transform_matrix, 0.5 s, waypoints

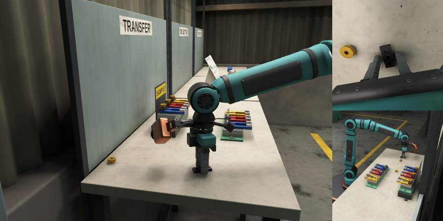R 671 -45 13, 0 0 -100, -9 100 0, 38. Base. Camera 869 699 406, -11 -96 -26, -99 12 -2
matrix: -0.996 -0.094 -0.002 0.671 -0.094 0.996 -0.001 -0.045 0.002 -0.001 -1.000 0.013; gripper: 0.038
base: 0.000 0.000 0.000

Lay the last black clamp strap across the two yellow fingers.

matrix: -0.996 -0.094 -0.002 0.671 -0.094 0.996 -0.001 -0.046 0.002 -0.001 -1.000 0.020; gripper: 0.000
